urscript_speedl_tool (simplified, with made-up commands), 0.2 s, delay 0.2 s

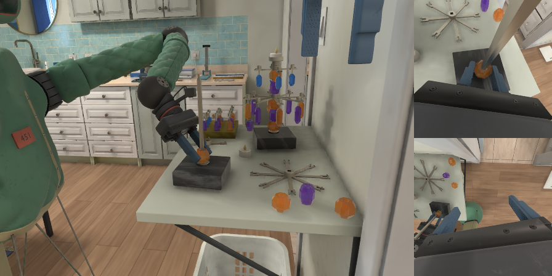R 145 19 366, 0 100 0, 9 0 -100, 110. L -25 281 704, 58 69 -43, -60 1 -80, 36. Base. Camera 345, -1 32 95, 100 4 0

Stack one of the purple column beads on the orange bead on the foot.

right: speedl(in_tool([0.000, 0.000, 0.000, 0.00, 0.00, 0.00]), a=5)
right: rq_move(0)
left: speedl(in_tool([-0.001, -0.001, -0.015, 0.00, 0.00, 0.00]), a=5)
left: rq_move(140)
set_base([0.000, 0.000, 0.00])
